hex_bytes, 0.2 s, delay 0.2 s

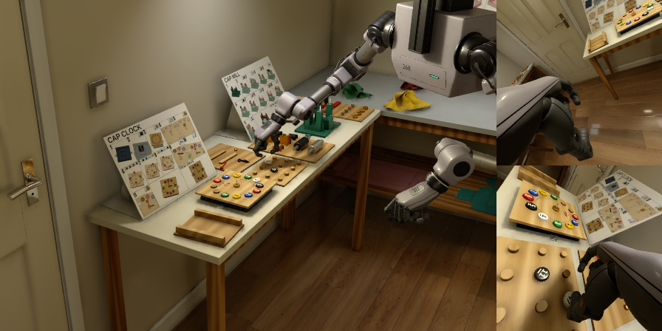R 73 985 2197, 1 100 0, -91 1 -42, 22, tips 16 21 108, 23 72 110, 5 43 74, -11 40 66, -27 37 60. L 438 864 1464, 0 100 0, 100 0 1, 28, tips 16 -17 109, 24 -76 110, 5 -43 74, -11 -40 65, -27 -38 59. Base. Camera 1037, 0 42 91, 100 0 0

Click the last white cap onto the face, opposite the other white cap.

7FE80281E800800800C61800800800800800800800800800800800800800800800800800800800800800B66800800800800800800800800800800800800800800800800800800
